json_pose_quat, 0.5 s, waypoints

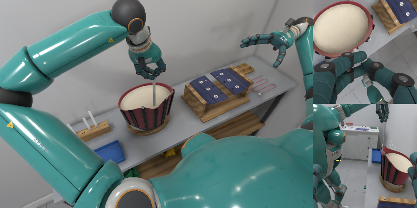R 401 -346 412, -22 96 -16, 97 24 10, 126, tips 0 -75 146, 12 74 147, -12 74 147. L 400 74 433, 26 -26 -93, -48 -87 11, 0, tips 0 3 145, 12 -6 146, -12 -5 145. Base. Camera -42 191 804, 64 -17 -75, -31 -95 -4
{"right": {"position": [0.401, -0.346, 0.412], "rotation": [0.486, -0.443, -0.620, -0.428], "gripper": 0.126, "thumb": [0.000, -0.075, 0.146], "index": [0.012, 0.074, 0.147], "middle": [-0.012, 0.074, 0.147]}, "left": {"position": [0.400, 0.074, 0.433], "rotation": [0.098, 0.954, -0.234, 0.162], "gripper": 0.000, "thumb": [0.000, 0.003, 0.145], "index": [0.012, -0.006, 0.146], "middle": [-0.012, -0.005, 0.145]}, "base": [0.000, 0.000, 0.000]}

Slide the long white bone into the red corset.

{"right": {"rotation": [0.487, -0.442, -0.620, -0.428]}, "left": {"position": [0.398, 0.069, 0.427], "rotation": [0.099, 0.952, -0.238, 0.167], "thumb": [0.000, -0.006, 0.140], "index": [0.012, 0.005, 0.141], "middle": [-0.012, 0.001, 0.142]}}
